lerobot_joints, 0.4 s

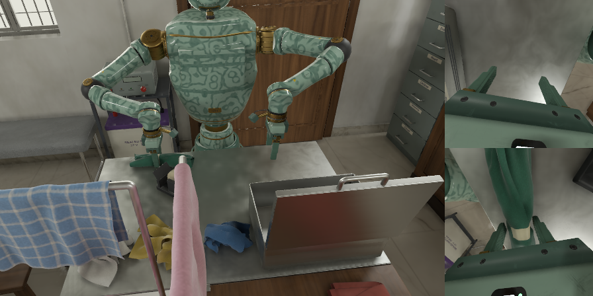R joints 66 53 -77 117 98 -104 5, 416 -232 19, 1 0 -100, 100 0 1, 56. L joints 108 47 -113 110 109 -77 -5, 483 206 98, 9 -8 -99, -100 0 -9, 90. Torso joints 291. Base. Camera 1381 25 769, -81 0 -59, 3 100 -3
{"right_j1.pos": 65.8, "right_j2.pos": 52.7, "right_j3.pos": -77.2, "right_j4.pos": 116.6, "right_j5.pos": 98.2, "right_j6.pos": -104.1, "right_j7.pos": 5.2, "right_grip.pos": 51, "left_j1.pos": 107.8, "left_j2.pos": 47.0, "left_j3.pos": -113.2, "left_j4.pos": 110.1, "left_j5.pos": 109.1, "left_j6.pos": -77.2, "left_j7.pos": -5.4, "left_grip.pos": 82, "t1.pos": 291.3, "forward.pos": 0.0, "left.pos": 0.0, "turn_left.pos": 0.0}

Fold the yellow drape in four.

{"right_j1.pos": 69.2, "right_j2.pos": 54.2, "right_j3.pos": -76.6, "right_j4.pos": 119.1, "right_j5.pos": 103.2, "right_j6.pos": -106.7, "right_j7.pos": 7.1, "right_grip.pos": 53, "left_j1.pos": 107.8, "left_j2.pos": 47.0, "left_j3.pos": -113.2, "left_j4.pos": 110.0, "left_j5.pos": 109.1, "left_j6.pos": -77.2, "left_j7.pos": -5.5, "left_grip.pos": 82, "t1.pos": 291.3, "forward.pos": 0.0, "left.pos": 0.0, "turn_left.pos": 0.0}
